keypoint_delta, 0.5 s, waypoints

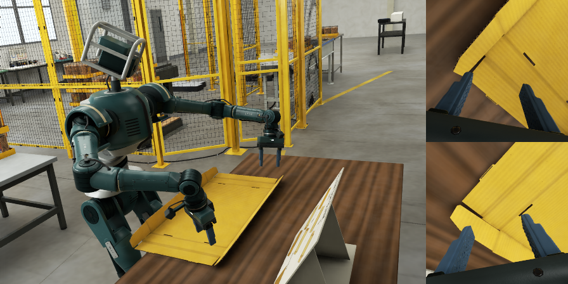R -82 642 1073, 11 96 25, -54 -15 83, 65. L 193 643 1623, -13 96 -26, -98 -16 -9, 65. Base. Camera 730, -3 30 95, 100 9 0

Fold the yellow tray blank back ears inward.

R557527488524493517462517449 L544528462516518561503491472 B500500500
